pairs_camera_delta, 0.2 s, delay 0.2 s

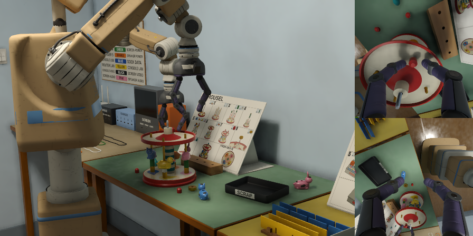R 38 -30 1473, 3 98 19, -97 8 -21, 37, tips 0 -27 145, 0 27 146. L -17 39 1921, 3 98 19, 98 -7 19, 29, tips 0 23 146, 0 -23 146. Base. Camera 1356, -3 -98 -18

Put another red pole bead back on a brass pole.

R: position x=+0 y=+0 z=+0 grip=+1 thumb thumb_x=+0 thumb_y=+0 thumb_z=+0 index index_x=+0 index_y=+1 index_z=+0 | L: position x=-5 y=-32 z=+2 grip=+1 thumb thumb_x=+0 thumb_y=+0 thumb_z=+0 index index_x=+0 index_y=-1 index_z=+0 | base forward=+0 left=+0 turn_left=+0.0
